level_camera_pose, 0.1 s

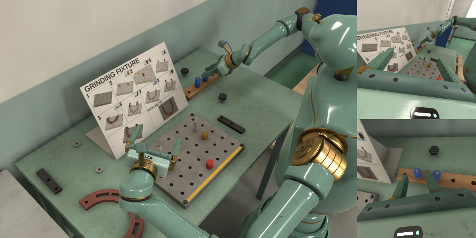R 153 848 1178, -71 65 28, 37 0 93, 43. L -37 678 625, 21 7 98, 96 16 -22, 110. Base. Camera 960, 2 70 72, 100 -3 0
R538712544429565528537500593043 L491669406521507598596516478110 B500500500

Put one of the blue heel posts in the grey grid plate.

R539714556433565535546499589043
